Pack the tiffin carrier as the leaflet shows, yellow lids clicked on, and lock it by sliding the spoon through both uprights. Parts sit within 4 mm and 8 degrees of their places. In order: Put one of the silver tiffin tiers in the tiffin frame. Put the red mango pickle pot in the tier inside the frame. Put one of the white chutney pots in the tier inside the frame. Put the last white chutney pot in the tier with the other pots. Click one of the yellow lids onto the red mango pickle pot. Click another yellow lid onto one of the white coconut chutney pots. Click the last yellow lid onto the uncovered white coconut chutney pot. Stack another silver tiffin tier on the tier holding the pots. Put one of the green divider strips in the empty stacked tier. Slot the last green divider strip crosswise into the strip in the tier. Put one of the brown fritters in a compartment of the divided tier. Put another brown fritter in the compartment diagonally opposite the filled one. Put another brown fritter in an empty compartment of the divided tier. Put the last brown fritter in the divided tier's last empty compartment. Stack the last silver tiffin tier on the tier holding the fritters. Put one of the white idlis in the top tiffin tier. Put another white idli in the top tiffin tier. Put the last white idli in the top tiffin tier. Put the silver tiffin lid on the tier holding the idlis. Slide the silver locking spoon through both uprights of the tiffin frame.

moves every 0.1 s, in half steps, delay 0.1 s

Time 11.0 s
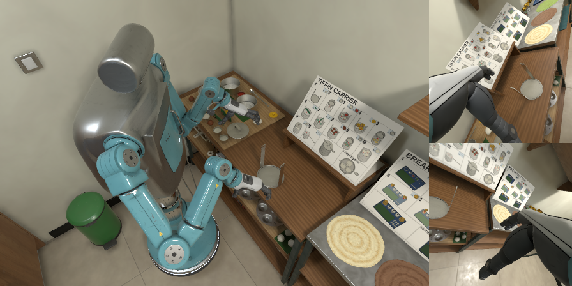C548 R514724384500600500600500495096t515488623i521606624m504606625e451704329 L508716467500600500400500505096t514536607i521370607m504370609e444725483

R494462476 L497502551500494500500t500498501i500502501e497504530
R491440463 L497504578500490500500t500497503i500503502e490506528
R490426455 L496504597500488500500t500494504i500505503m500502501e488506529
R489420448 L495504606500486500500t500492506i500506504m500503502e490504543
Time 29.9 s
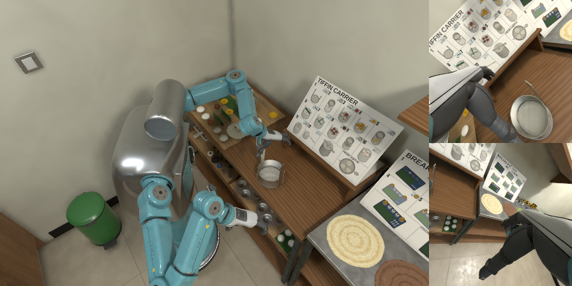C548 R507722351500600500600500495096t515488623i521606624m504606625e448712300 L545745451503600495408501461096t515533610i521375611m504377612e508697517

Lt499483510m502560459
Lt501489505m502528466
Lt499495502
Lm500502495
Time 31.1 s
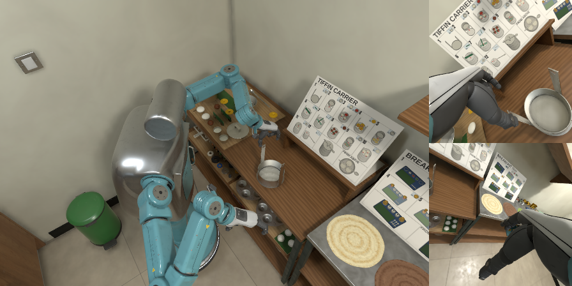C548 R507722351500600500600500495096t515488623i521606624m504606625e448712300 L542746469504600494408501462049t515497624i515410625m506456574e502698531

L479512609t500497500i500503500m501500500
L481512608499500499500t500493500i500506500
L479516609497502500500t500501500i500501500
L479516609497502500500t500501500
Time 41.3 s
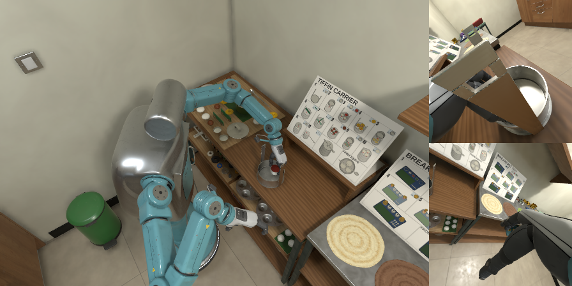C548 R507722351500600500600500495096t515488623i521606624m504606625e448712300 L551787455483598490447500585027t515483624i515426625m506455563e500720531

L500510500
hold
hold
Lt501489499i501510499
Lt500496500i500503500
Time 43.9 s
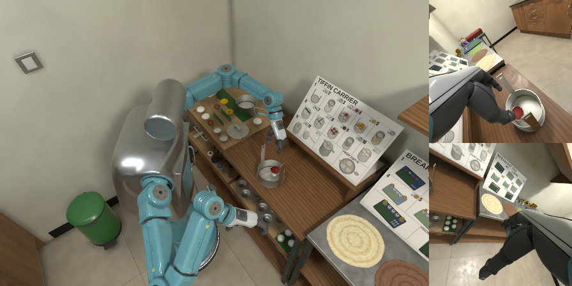C548 R507722351500600500600500495096t515488623i521606624m504606625e448712300 L545746461482598491454499589036t515489625i515418625m506456574e496702540

L425486575498516504500e437500564
L425508578498516504500
L423526576498518504500
L423540573501518504500
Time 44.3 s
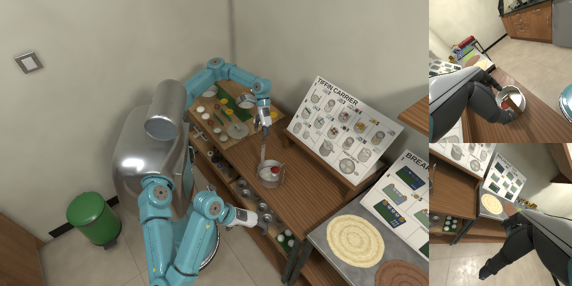C548 R507722351500600500600500495096t515488623i521606624m504606625e449712300 L530741476480598492464500593036t515489625i515418625m506456574e483701553

L429550571501518504500
L431556570498518504500
L432562565498518504500
L434566564501516504500
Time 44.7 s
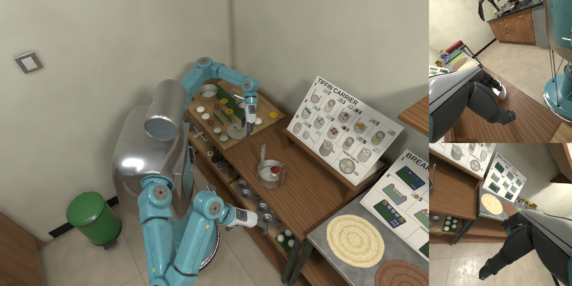C548 R507722351500600500600500495096t515488623i521606624m504606625e448712300 L514751491477597494477500597036t515489625i515418625m506456574e467705563

L437568561501516504500
L440570562500514503500
L443570559500512503500
L446568553501512504500
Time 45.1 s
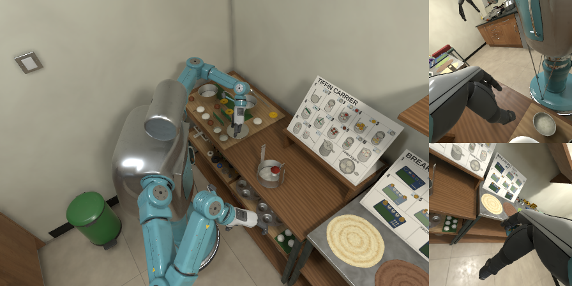C548 R507722351500600500600500495096t515488623i521606624m504606625e448712300 L501765505474597497488500599036t515489625i515418625m506456574e454707567

L458556540501510501500
L471540528501506501500
L485520516
hold
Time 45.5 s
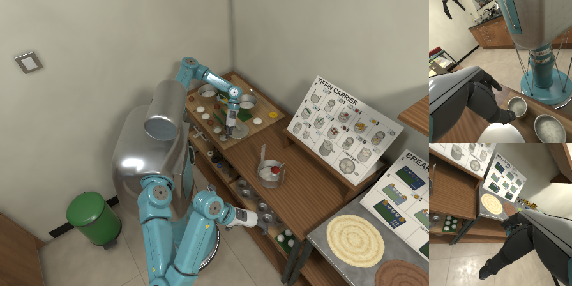C548 R507722351500600500600500495096t515488623i521606624m504606625e449712300 L491777514473596499495500600036t515489625i515418625m506456574e447707568

hold
L501500499
hold
hold
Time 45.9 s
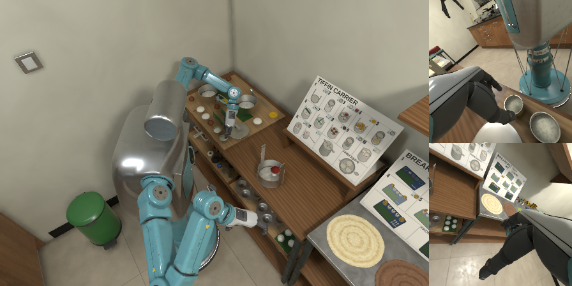C548 R507722351500600500600500495096t515488623i521606624m504606625e449712300 L491778515472596499495499600036t515489625i515418625m506456574e447707568

L496518498t500504500i500495500
L492536500497500500500
L492542500
L494536500i500499500
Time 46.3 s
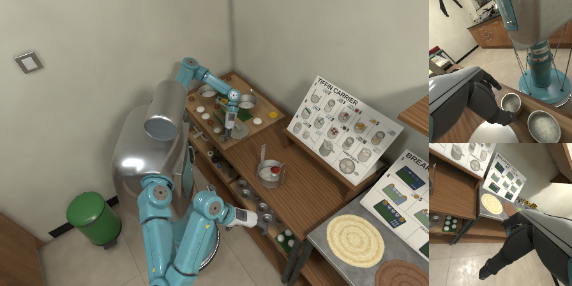C548 R507722351500600500600500495096t515488623i521606624m504606625e449712300 L490782515472596499495500600041t515491625i515415626m506456574e447708568

L497530500
L500524500
L500516500
hold
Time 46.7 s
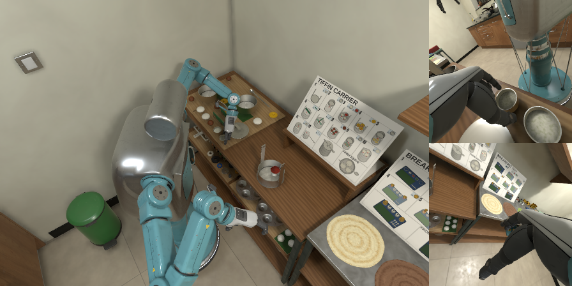C548 R507722351500600500600500495096t515488623i521606624m504606625e449712300 L489789514472596498495501600043t515493625i515414626m506456574e449709568

hold
hold
Lt500495500i500505500
Lt500490500i500511500
Lt500489500i500511500
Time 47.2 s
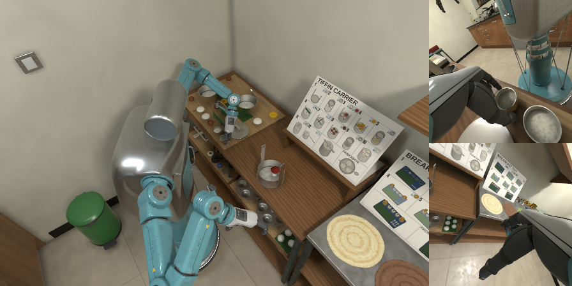C548 R507722351500600500600500495096t515488623i521606624m504606625e449712300 L489789514472596498495501600039t515490625i515417626m506456574e449710568

Lt500490500i500505500
Lt500498500i500505500
Lt500501499
Lt501496499i501510498m500500498
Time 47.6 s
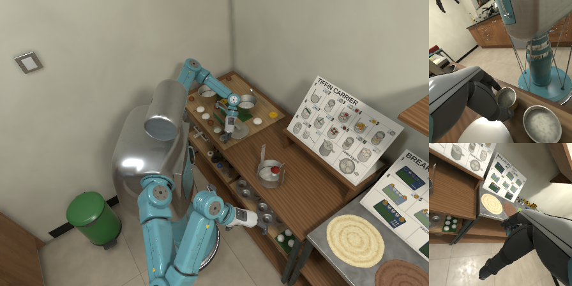C548 R507722351500600500600500495096t515488623i521606624m504606625e449712300 L489789515472596498495501600028t515483625i515424626m506456574e449710568

Lt501489498i502513497m500500497
L500494500t501487499m500500497
L500482500t501485498i501512498m500500497
L503462497m500500497
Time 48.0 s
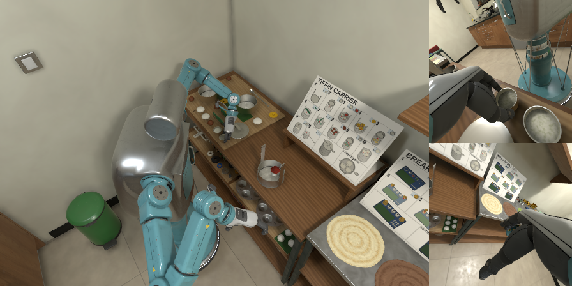C548 R507722351500600500600500495096t515488623i521606624m504606625e449712300 L489788515473596498495501600027t515484624i516427625m506456571e449709568

L506438492m500500497
L517420477500504500500m500500497
L534416459500510500500
L549420443501516501500m500500497e569498487
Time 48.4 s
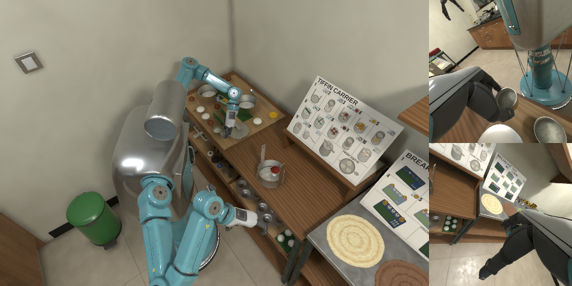C548 R507722351500600500600500495096t515488623i521606624m504606625e449712300 L492774511473596499497500600027t515483624i515427625m506456567e447707568

L556428434501518501500
L559434431500520500500
L560440426499520501500i502513498m500499498
L563444423500522500500
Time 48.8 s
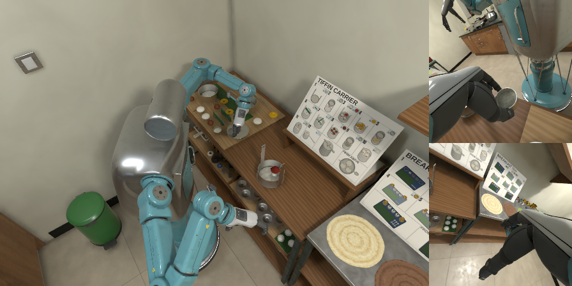C548 R507722351500600500600500495096t515488623i521606624m504606625e448712300 L504759497473596503511500599027t515483624i515427625m506456564e464707564

L564448422500522500500
L564452422500522500500
L564454422499522499500
L566456420499522499500e585478409
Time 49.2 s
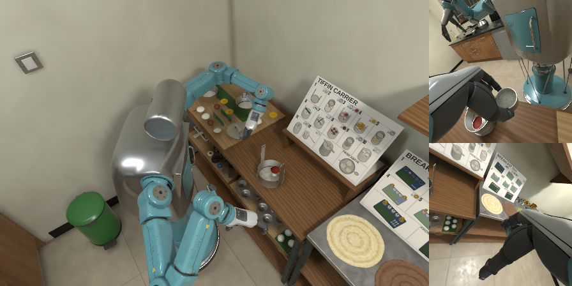C548 R507722351500600500600500495096t515488623i521606624m504606625e449712300 L517748481473596508527500596027t515483624i515427625m506455563e487705550

L567460419500520500500e578474398
L568466420501518499500e569478388
L566474420500516497500e558484384
L555490432499514499500e542492396
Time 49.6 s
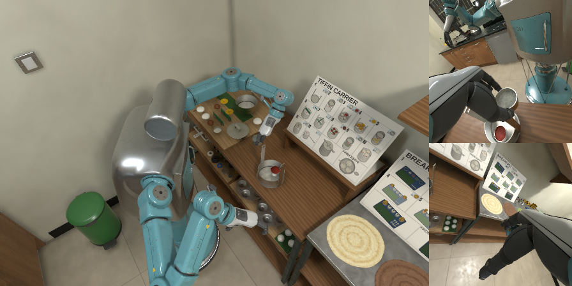C548 R507722351500600500600500495096t515488623i521606624m504606625e449712300 L532740464474596512541500591027t515483624i515427625m506455563e503701528

L540510454500510500500
L523516474
L508512491500502497500
L501504499500500497500
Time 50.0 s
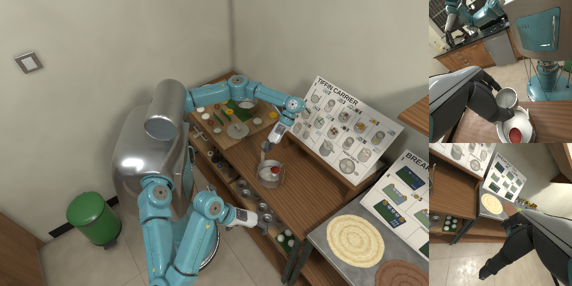C548 R507722351500600500600500495096t515488623i521606624m504606625e448712300 L539741455475596513546500589027t515483624i515427625m506455563e510700511

hold
hold
L501520499
L501544499
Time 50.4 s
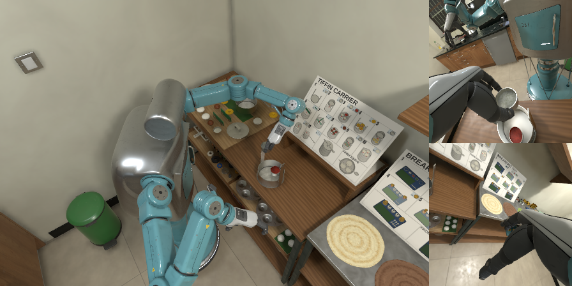C548 R507722351500600500600500495096t515488623i521606624m504606625e448712300 L539742455476596513546500589027t515483624i515427625m506455563e510701511

L501564499
L500574500
L499578499e499534499
L500578500e499532496
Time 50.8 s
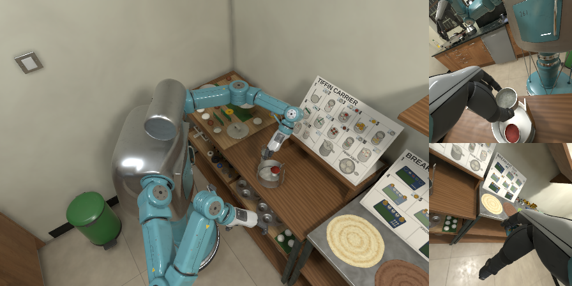C548 R507722351500600500600500495096t515488623i521606624m504606625e448712300 L539756455476596513546500589027t515483624i515427625m506455563e510707511

L500576500e499534493
L500576500
L500574500
L500570500
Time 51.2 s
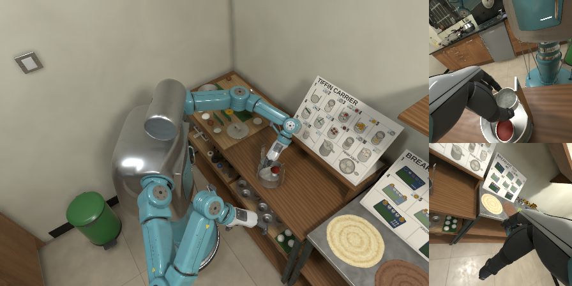C548 R507722351500600500600500495096t515488623i521606624m504606625e448712300 L539772455475596513546500589027t515483624i515427625m506455563e510715509

L500556500
L500542500
L500530500
L500522500
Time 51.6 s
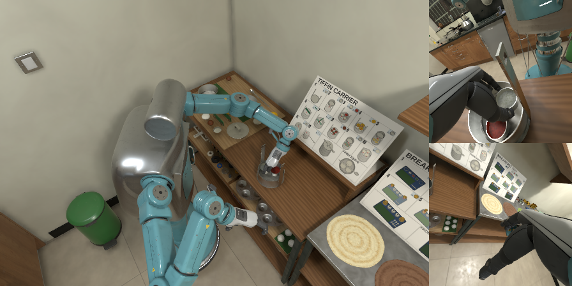C548 R507722351500600500600500495096t515488623i521606624m504606625e448712300 L539784455476596513546500589027t515483624i515427625m506455563e509721506

L501518499
L500518500
L500518500
L500516500
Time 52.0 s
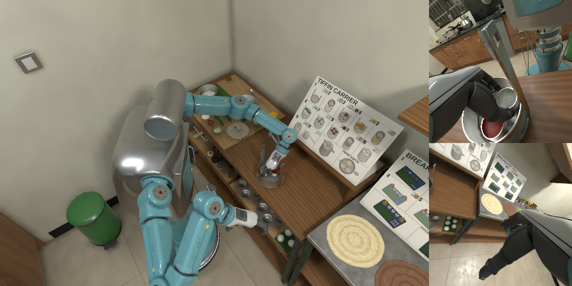C548 R507722351500600500600500495096t515488623i521606624m504606625e448712300 L539788455476596513546500589027t515483624i515427625m506455563e509724505

L500510500
hold
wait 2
Lt500493499i500507499
Lt500501500i500501500
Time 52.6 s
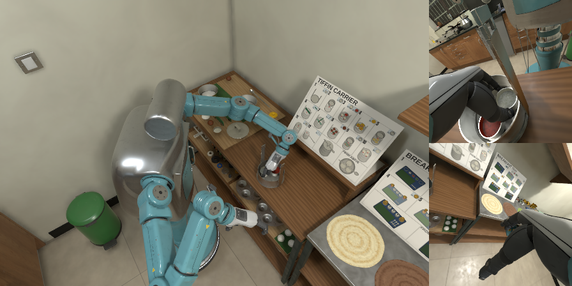C548 R507722351500600500600500495096t515488623i521606624m504606625e448712300 L539790455476596513546500589028t515483624i515427626m506455563e508725504

Li500499500
Lt500501500i500498500
Lt500501500i500498500
Lt500503500i500498500
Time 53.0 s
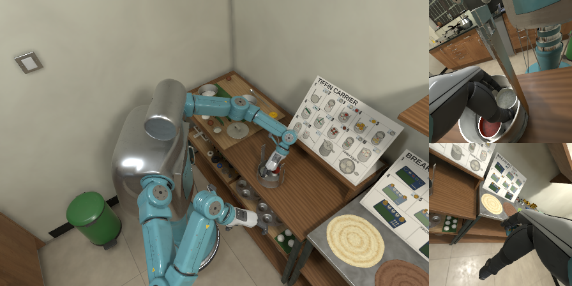C548 R507722351500600500600500495096t515488623i521606624m504606625e448712300 L539790455476596513546500589031t515485624i515424626m506455563e508725504

Lt500506500i500493500m500501504
Lt500504500m500502507
Lt500501500m500502507
Lm500500506
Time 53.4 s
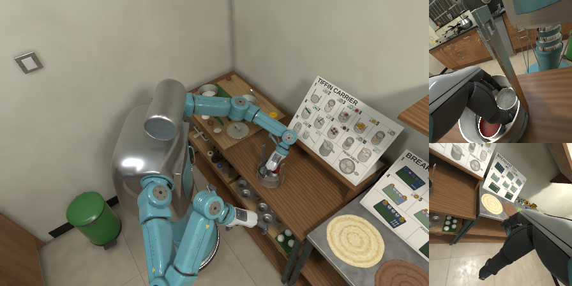C548 R507722351500600500600500495096t515488623i521606624m504606625e448712300 L539790455476596513546500589038t515490624i515418626m506457568e508725504

L500494500m500499504
L500482500m500499503
L501460499e505474514
L501434499e506460519
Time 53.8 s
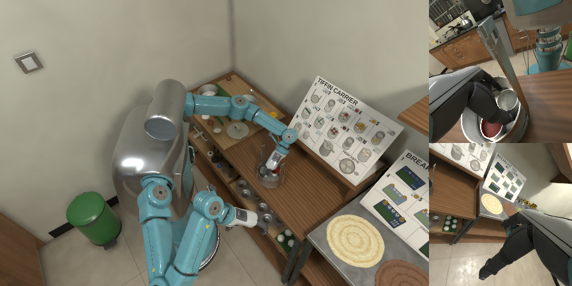C548 R507722351500600500600500495096t515488623i521606624m504606625e448712300 L539787455476596513546500589037t515489624i515417626m506456573e508724505

L500412500e504452523
L499396501e504448523
L499390501e503446519
L500388500e502446511
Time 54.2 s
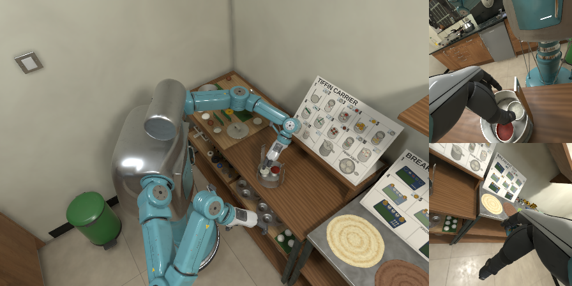C548 R507722351500600500600500495096t515488623i521606624m504606625e448712300 L539767455476596513546499589038t515489624i515417626m506456574e510715509

L494394511499498501500e497450524
L478410530500494500500e487454552
L461442553500486500500
L445480576499478499500
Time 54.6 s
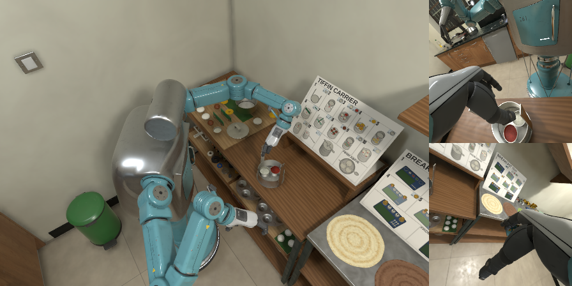C548 R507722351500600500600500495096t515488623i521606624m504606625e448712300 L537747459477596512543499590038t515489624i515417626m506456574e509704516

L437510588499470499500
L432526590499466499500
L434532588499464499500
L436534584499462499500e392508601
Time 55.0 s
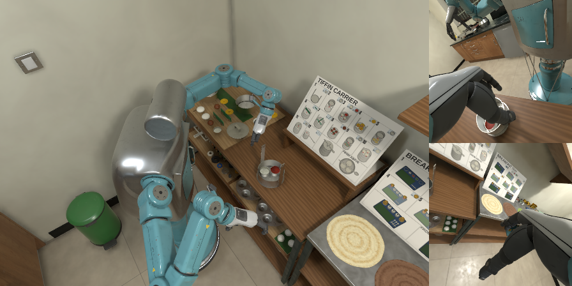C548 R507722351500600500600500495096t515488623i521606624m504606625e448712300 L523749477477597506522499597038t515489624i515417626m506456574e494704542

L439536581499462499500e384504587
L442538579497462497500
L443538577499462496500
L445540576500462497500
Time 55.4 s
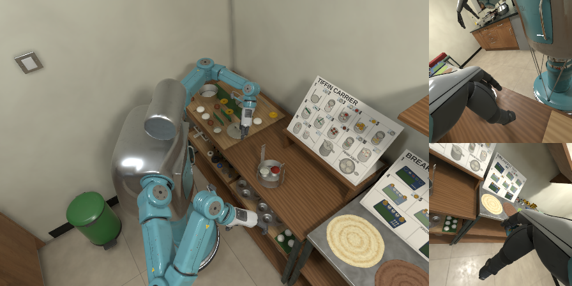C548 R507722351500600500600500495096t515488623i521606624m504606625e448712300 L510757494479598498494500600038t515489624i515417626m506456574e470706561

L443540575501462499500
L440540577503462497500
L440542580502462496500
L439544581502462496500e373486498
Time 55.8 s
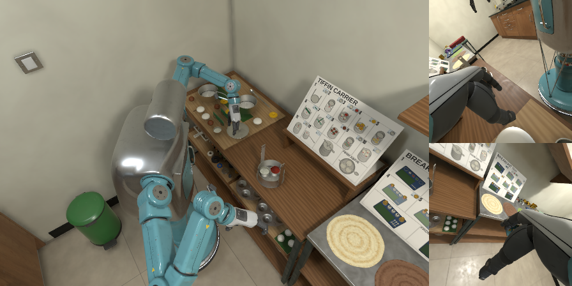C548 R507722351500600500600500495096t515488623i521606624m504606625e448712300 L498765510482598494466500594038t515489624i515417626m506456574e443705569

L439546581502466496500e385488488
L440544580501470499500e403488482
L446538569501476499500e423488480
L460530551501482499500e446494484
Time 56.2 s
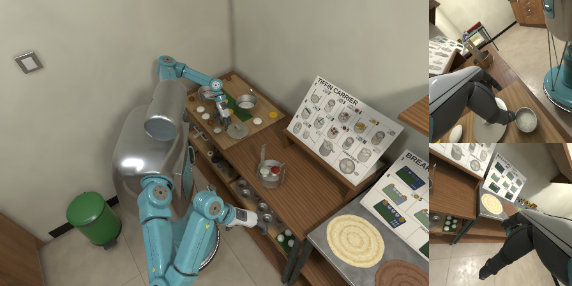C548 R507722351500600500600500495096t515488623i521606624m504606625e448712300 L485775527486599490444500583038t515489624i515417626m506456574e418702567

L475520533503490500500
L491508514501496501500
hold
L500500500
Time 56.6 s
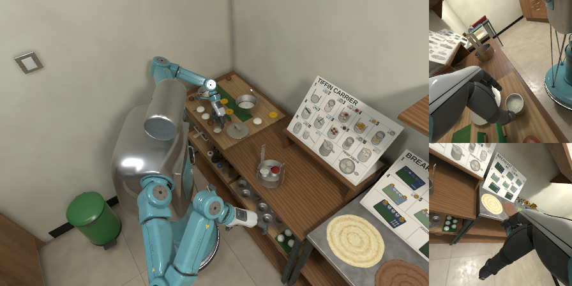C548 R507722351500600500600500495096t515488623i521606624m504606625e448712300 L481778533487599490438500579038t515489624i515417626m506456574e410701565

hold
L499510499t500503500i500497500
L496528496
L495538494501502499500t500503500
L496538496
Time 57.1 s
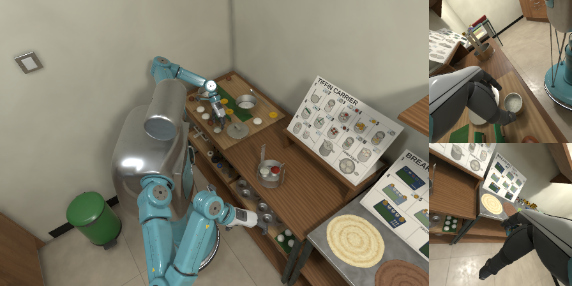C548 R507722351500600500600500495096t515488623i521606624m504606625e448712300 L480781532487599490438500579040t515491624i515415626m506456574e411701565

L499532499
L500526500
L500518500
hold
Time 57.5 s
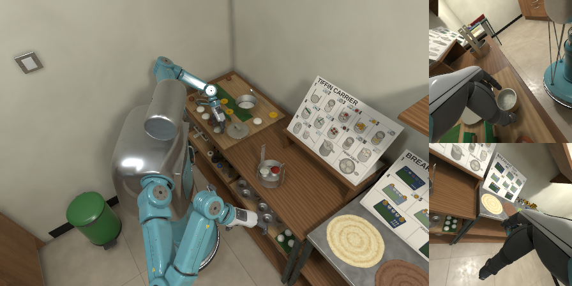C548 R507722351500600500600500495096t515488623i521606624m504606625e448712300 L480788532488599491439500579042t515492624i515414626m506456574e415702566

hold
hold
Lt500495500i500504500
Lt500489500i500510500
Lt500488500i500511500
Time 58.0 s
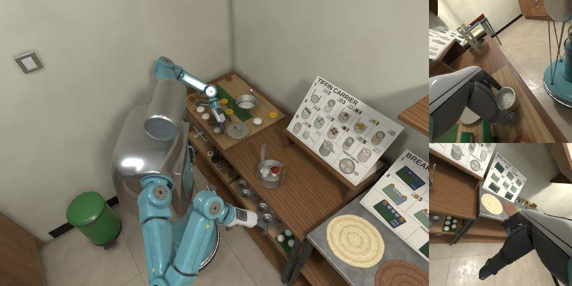C548 R507722351500600500600500495096t515488623i521606624m504606625e448712300 L480789532488599491439500579038t515490624i515417626m506456574e415702566

Lt500500499i500501500
Lt500497499i500504499m500500499
Lt501492499i501509499m500500497
Lt501486499i502514498
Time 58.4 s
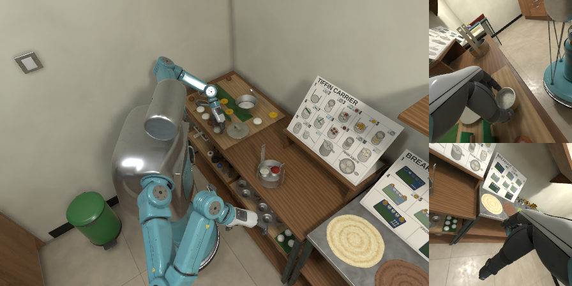C548 R507722351500600500600500495096t515488623i521606624m504606625e448712300 L480789532488599491439500579029t515484624i515424625m506456573e415702566

Lm500500497
L500496500t501486498i501513498m500500497
L500484500m500500497
L513470494500498500500i501514498m500500497
